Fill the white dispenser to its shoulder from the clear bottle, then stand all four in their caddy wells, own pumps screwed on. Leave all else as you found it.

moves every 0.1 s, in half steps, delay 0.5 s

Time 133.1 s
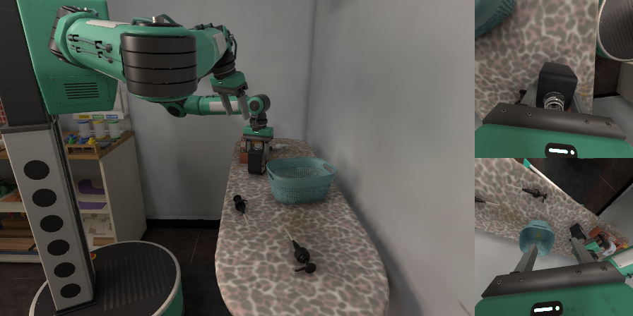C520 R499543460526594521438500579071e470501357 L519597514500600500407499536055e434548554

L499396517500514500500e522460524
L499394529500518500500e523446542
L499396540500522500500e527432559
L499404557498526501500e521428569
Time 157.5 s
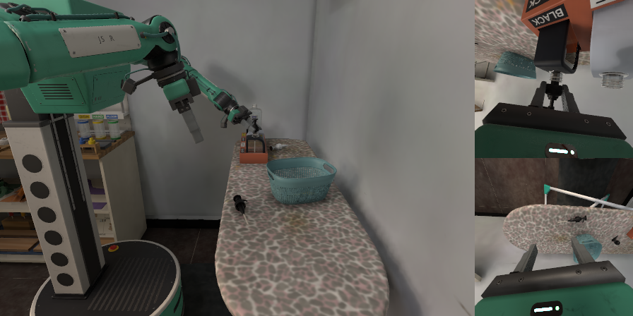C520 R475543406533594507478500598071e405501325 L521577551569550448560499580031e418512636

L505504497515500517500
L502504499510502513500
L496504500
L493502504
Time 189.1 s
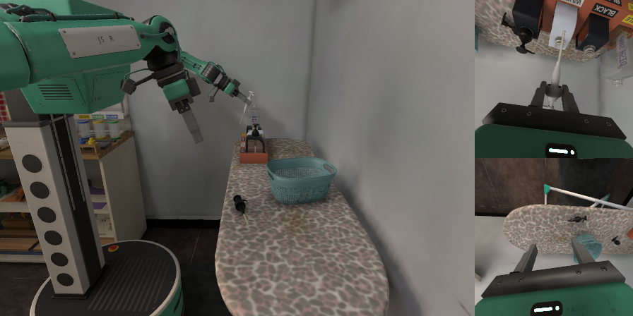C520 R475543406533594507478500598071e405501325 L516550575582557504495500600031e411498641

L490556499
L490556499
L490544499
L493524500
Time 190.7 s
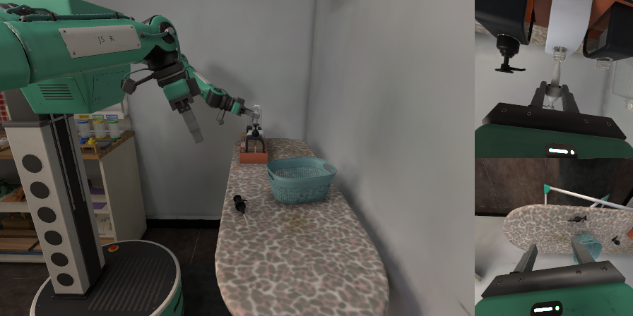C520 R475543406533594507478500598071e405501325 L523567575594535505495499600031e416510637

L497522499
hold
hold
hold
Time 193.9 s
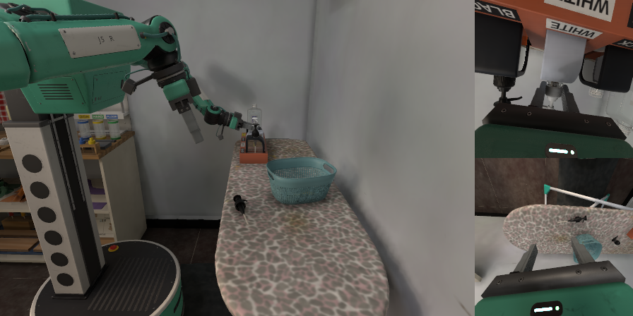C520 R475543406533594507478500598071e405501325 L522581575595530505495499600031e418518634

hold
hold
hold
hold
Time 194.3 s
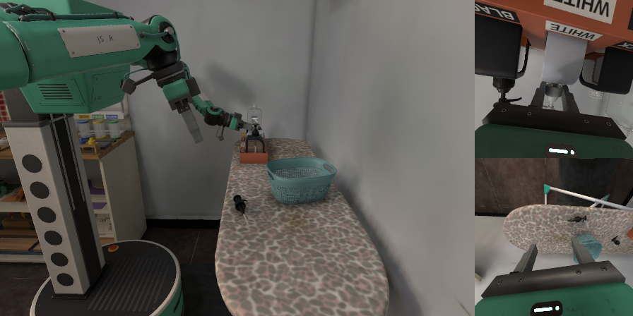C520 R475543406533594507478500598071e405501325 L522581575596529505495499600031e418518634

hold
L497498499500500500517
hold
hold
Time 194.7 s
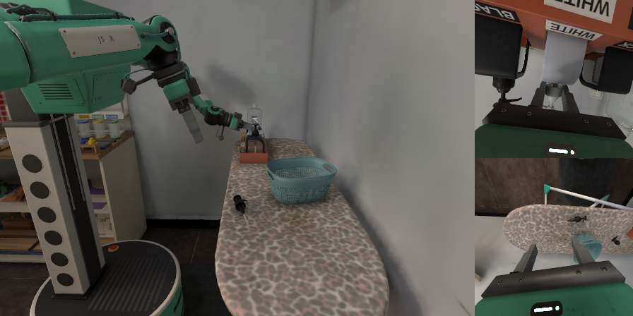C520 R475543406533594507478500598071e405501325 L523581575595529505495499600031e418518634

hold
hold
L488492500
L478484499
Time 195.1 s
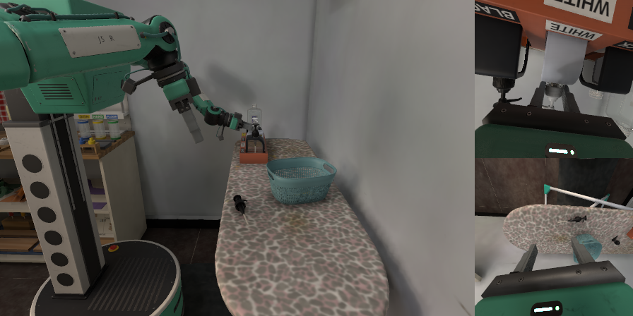C520 R475543406533594507478500598071e405501325 L522581575595529505495499600043e418518634

L464472499497498502500
L458462500490496506500
L467456499476490515500
L484456500462484523500
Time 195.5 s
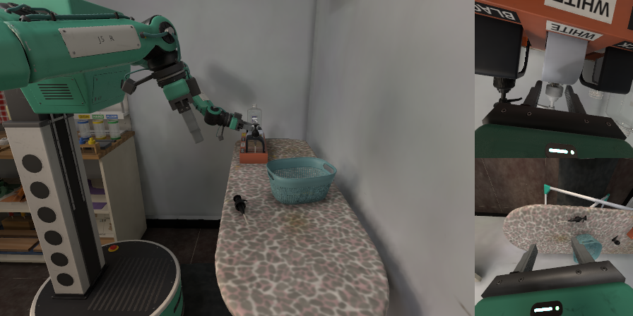C520 R475543406533594507478500598071e405501325 L522581575595530505495499600048e417518634

L499464498452478529500
L506474499450474533500
L506482499451470535500
L507484500451466535500e520480497
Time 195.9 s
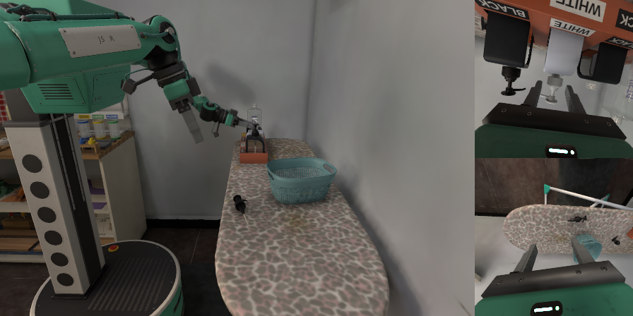C520 R475543406533594507478500598071e405501325 L515575575594533505493504600048e412512638

L507488500453462534500
L507492500455460534500
L507494500459458537500
L507494500464456536500
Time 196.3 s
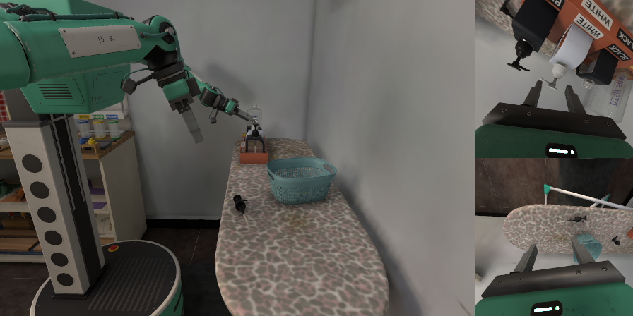C520 R475543406533594507478500598071e405501325 L515569575584554505473534590048e412507639

L506496499465452535500
L506498499468450536500
L504498500472448536500
L504500500477448535500e548504475
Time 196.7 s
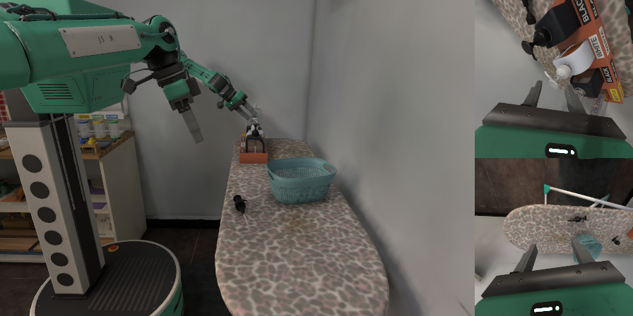C520 R475543406533594507478500598071e405501325 L517567575566575504441550563048e417505637

L504500500480446536500
L503500501484446535500
L501500502489446535500
L500502500492448533500
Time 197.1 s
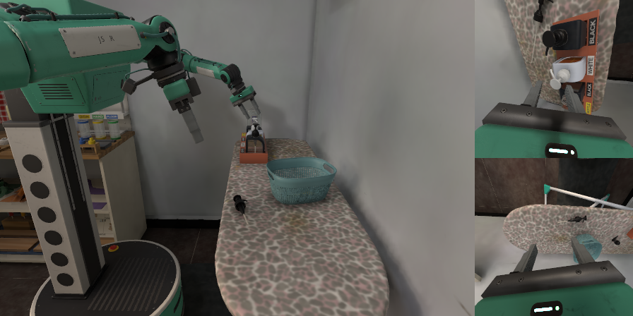C520 R475543406533594507478500598071e405501325 L519566575544590503413542525048e426507633

L500500500495458526500
L497500499497472518500
L496500500499486510500
hold
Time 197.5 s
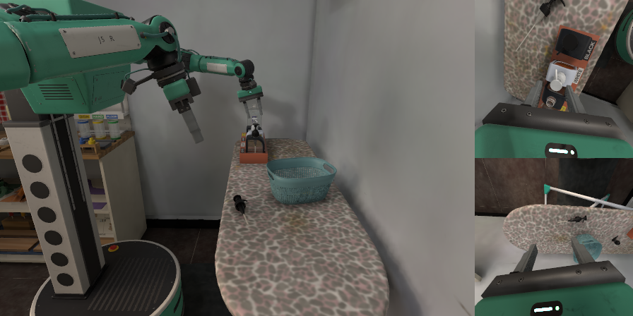C520 R475543406533594507478500598071e405501325 L520567575518598501403518484048e435508628

L498498501
hold
hold
L496522500
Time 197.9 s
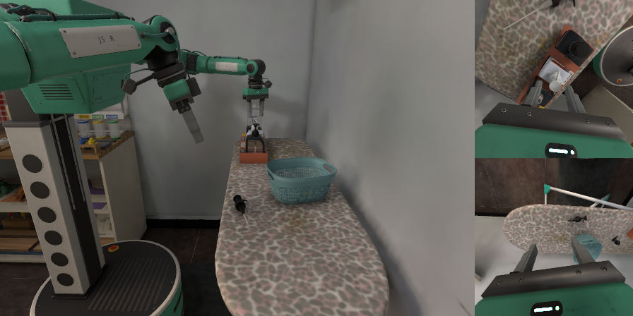C520 R476543406533594507478500598071e405501325 L520567575501600500409501459048e440509624

L496546500499500498500
L496560500e500516496
L496556500
L497542499
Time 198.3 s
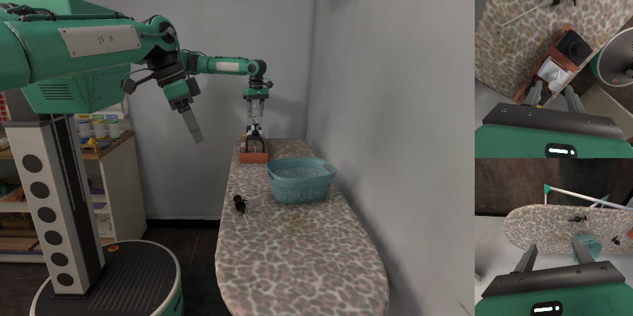C520 R475543406533594507478500598071e405501325 L520567575500600500410500457048e440509624

L497526499
L498510501
L498502501
hold
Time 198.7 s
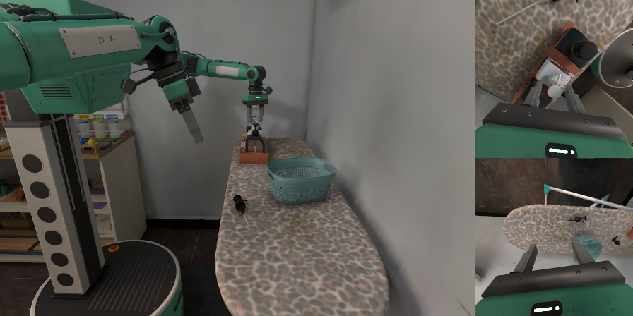C520 R475543406533594507478500598071e405501325 L519577575500600500410500457048e440512623

L497498499500500500474
hold
hold
hold
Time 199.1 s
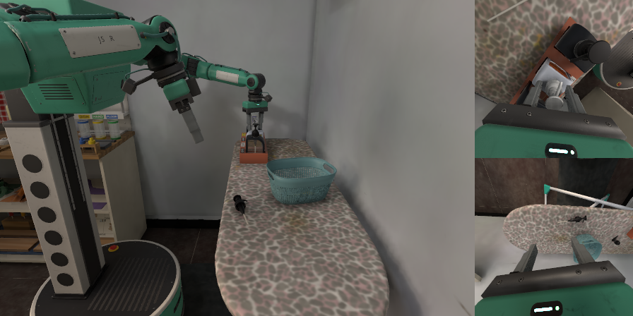C520 R475543406533594507478500598071e405501325 L519582575500600500410500457048e440514623

hold
hold
L500496500500522500500
L500496500502548499500
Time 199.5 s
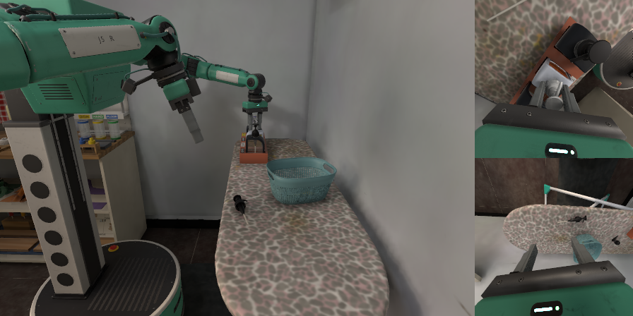C520 R475543406533594507478500598071e405501325 L519582575500600500410500457032e440514623

L499496498501578497500
L497496499499600498500e506490499
L498496501499612498500
L500496500499614498500
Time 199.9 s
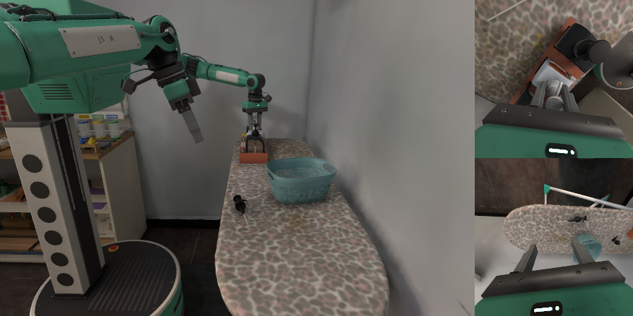C520 R475543406533594507478500598071e405501325 L519582575500600500409500458031e440514623

L499496498499612498500
L499496498499614498500e508490498
L499496498499614498500
L499496498497614499500
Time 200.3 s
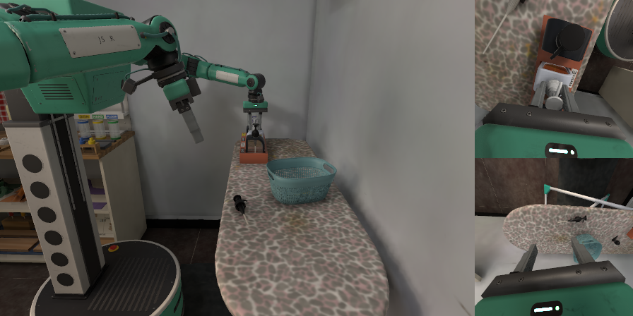C520 R475543406533594507478500598071e405501325 L519582575500600500402500518031e440512623

L496498498497614499500
L496496498499614498500e505494497
L496496498499612498500
L499496498497614499500
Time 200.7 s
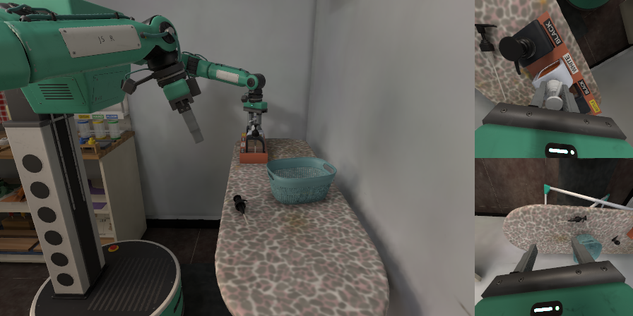C520 R475543406533594507478500598071e405501325 L519582575500600500446500584031e441511623

L499498498497614499500e508492498
L499496498497614499500
L496496498497614499500
L496496498498614501500
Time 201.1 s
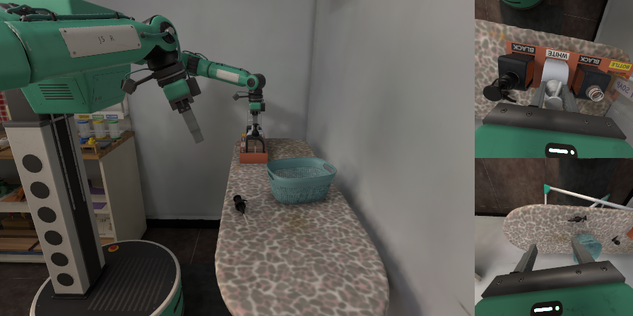C520 R475543406533594507478500598071e405501325 L519582575500600500515500599031e441510623

L496496498498614501500
L497496499497612499500e505494497
L497496499497612499500
L497496499500614500500
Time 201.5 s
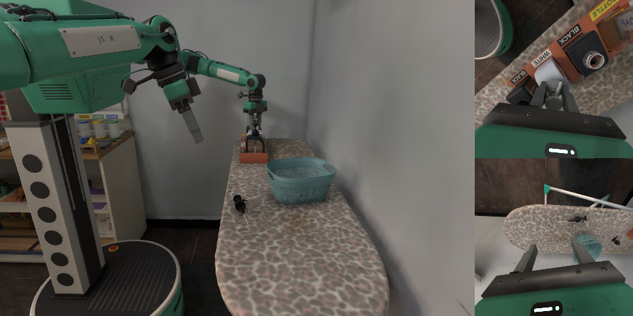C520 R475543406533594507478500598071e405501325 L520582575500600500588500548031e442508623

L497498499500614500500e507494496
L497496499500614500500
L497496502498614501500
L496496500500610500500
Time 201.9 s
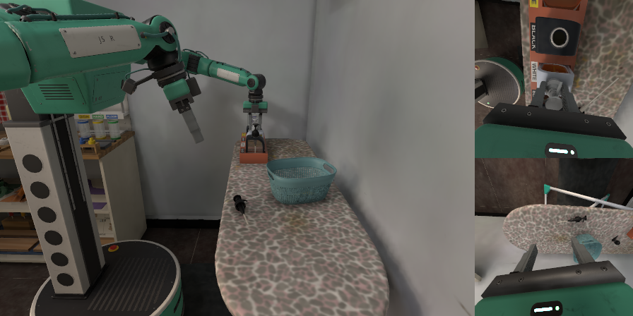C520 R476543406533594507478500598071e405501325 L520582575500600500595500468031e442507623

L496496500500592500500e506490499
L497496499500566500500
L498496501500536500500
L498496501500512500516
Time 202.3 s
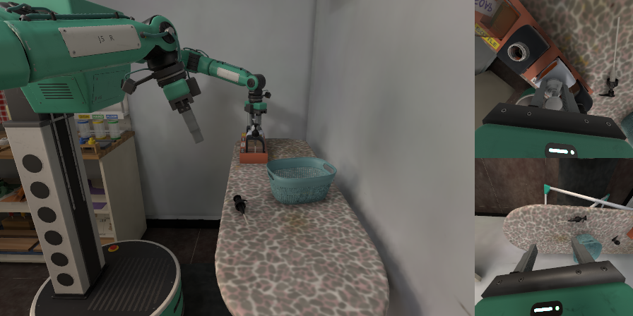C520 R475543406533594507478500598071e405501325 L520582575500600501541500409031e442506623

hold
L497496499
hold
L499496498
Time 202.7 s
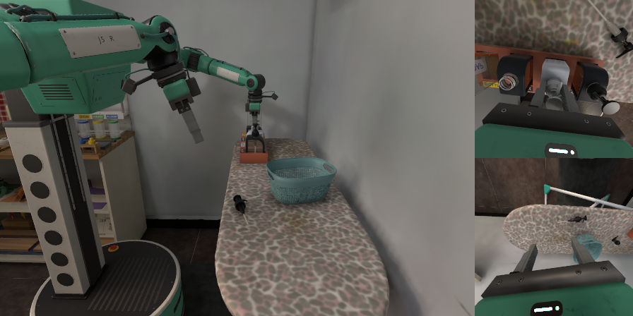C520 R475543405533594507478500598071e405501325 L519583575500600500483500401031e442505623

L498476501
L498454501
L498438501500496500500
L498438501500486500500
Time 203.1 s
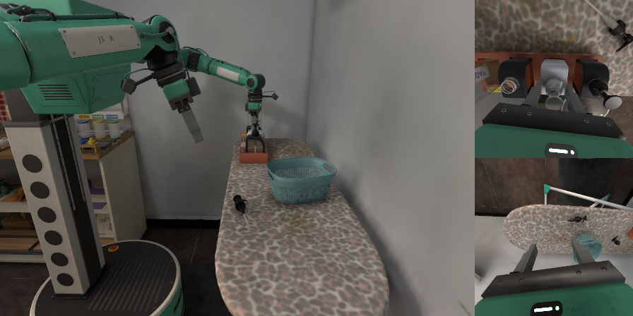C520 R475543406533594507478500598071e405501325 L519582575500600500481500402047e442505623

L497452499501460502500
L499472498501430502500
L499488498501406502500e503496498
L498496501500392500500e502496499
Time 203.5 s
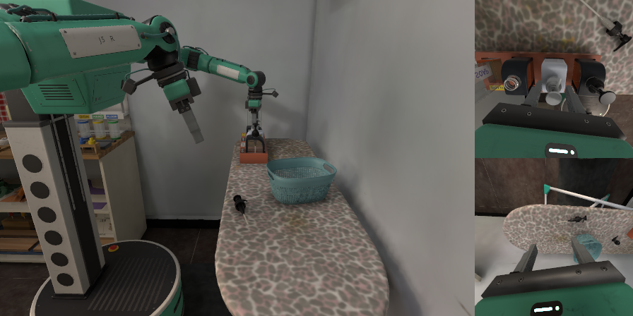C520 R475543406533594507478500598071e405501325 L520576575501600500481500402047e442503624

L498498501500384500500
L498498501500384500500
L497500499501384502500
L497498499501382502500
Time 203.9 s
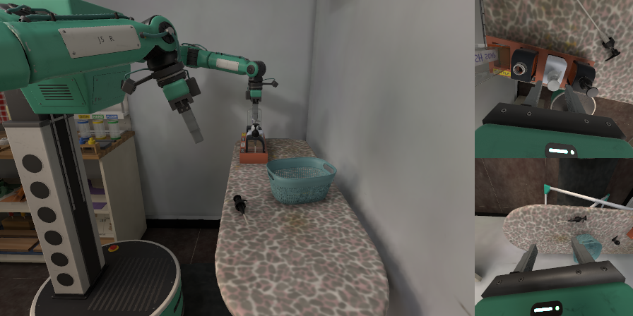C520 R475543405533594507478500598071e405501325 L519568575500600501518501402047e442501625

L499498498501382502500e504504495
L498498501501382502500
L498500501500384500500
L497500499500384500500e502504499
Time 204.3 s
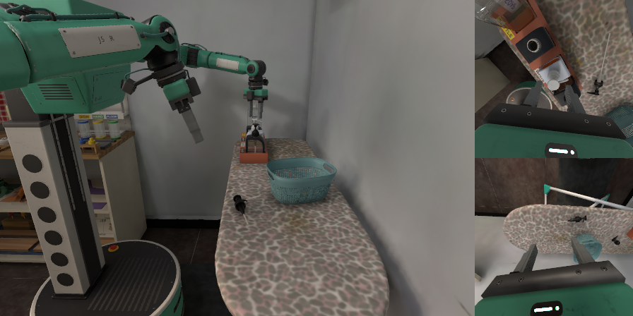C520 R475543406533594507478500598071e405501325 L519568575500600500584500446047e441502625

L497496499501384502500
L498496501501384502500
L500498500501382502500
L498500501501382502500e503500498
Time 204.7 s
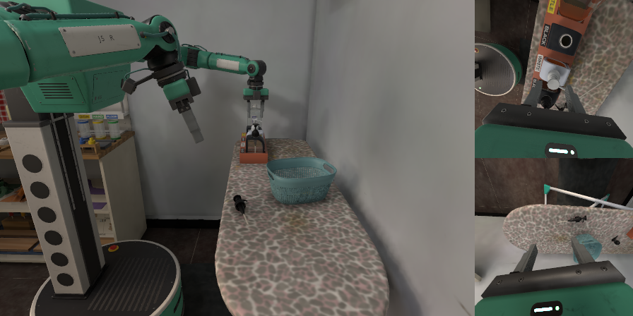C520 R475543406533594508478500598071e405500325 L519568575499600500596501528047e441503625

L497498499500384500500
L497496499502384499500
L497498499501382502500
L498500501501382502500
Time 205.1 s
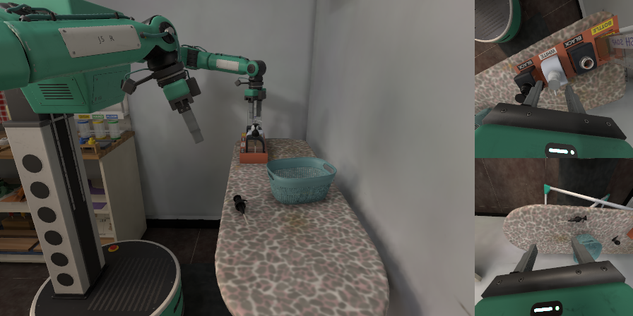C520 R475543405533594507478500598071e405501325 L520568575500600500542501591047e441504625

L500498500500384500500e502504496
L499498498500384500500
L497498499500382500500
L497500502501382502500e503504498
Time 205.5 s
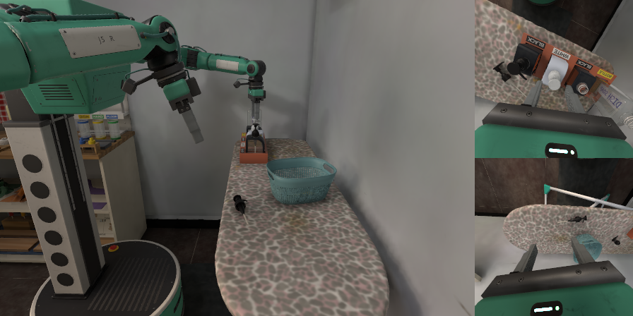C520 R475543406533594507478500598071e405501325 L519568575500600500460500592047e441504625

L498496501501384502500
L500496500500386500500
L497498499500402500500
L498502501502424499500
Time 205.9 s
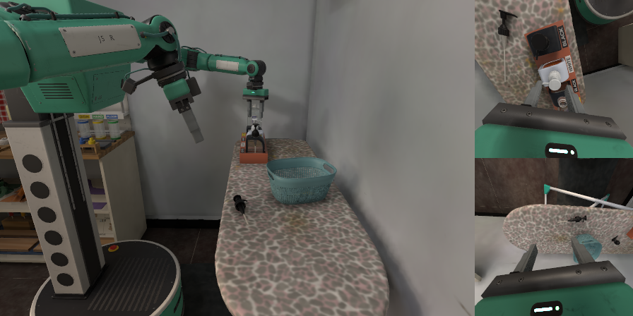C520 R475543406533594508478500598071e405500325 L520568575500600500405500531047e440506625

L497522499503456501500e504506495
L497542499500484500500
L498554501
L498556501
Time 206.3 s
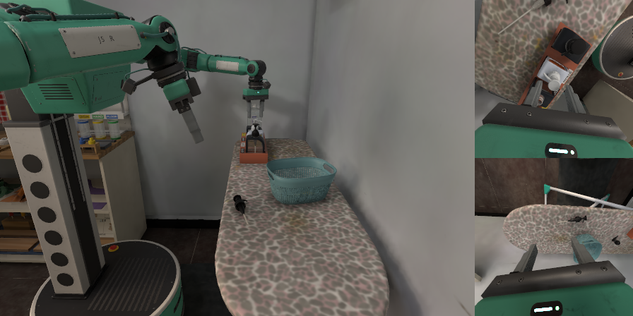C520 R475543405533594507478500598071e405501325 L520568575500600500413500451047e440507625

L497544499500500500500
L497526499
L497510499
L497502499
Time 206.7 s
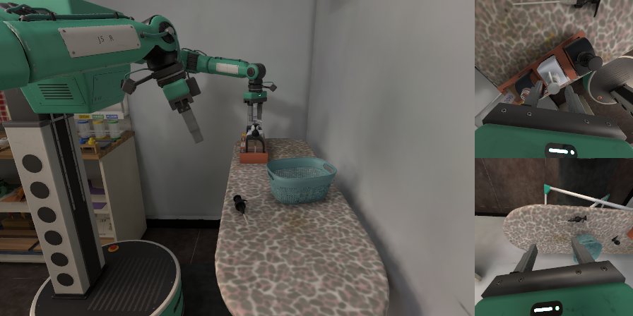C520 R475543405533594507478500598071e405501325 L520574575500600500429500429047e440509624

hold
hold
L498498501500500500475
hold
